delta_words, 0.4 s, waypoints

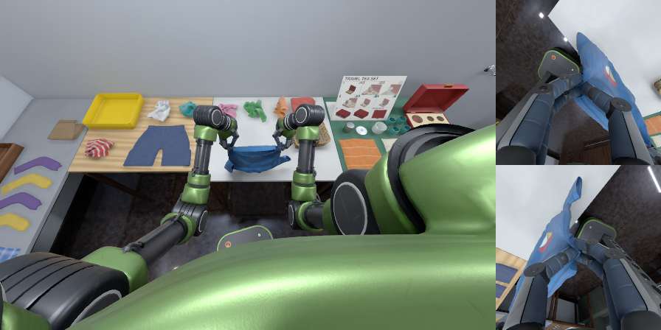R 154 664 420, 0 99 -11, 71 -7 -70, 0, tips 0 -9 144, 12 2 146, -12 2 146. L -82 664 418, 0 100 -10, 71 7 70, 0, tips 0 8 145, 12 -1 146, -12 -2 146. Base. Camera 1790, 0 90 44, 100 0 0

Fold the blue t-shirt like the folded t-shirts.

R right 2 up 16 near 56 tipnear 2 ccw 1 open 1t500526484i500479488m500481489 L left 1 up 15 near 56 tipnear 2 cw 1 open 1t500473484i500520488m500520489
